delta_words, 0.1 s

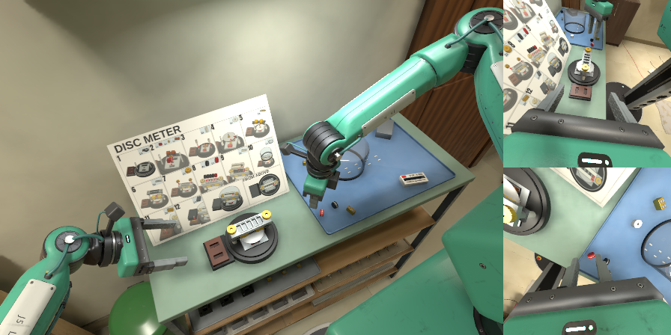R 123 676 453, 1 100 0, 40 -1 92, 32. L -211 605 303, 75 57 34, 41 0 -91, 88. Base. Camera 763, -5 76 64, 100 7 0

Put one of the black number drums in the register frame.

R right 12 down 5 away 5 ccw 10 L right 0 B500500500
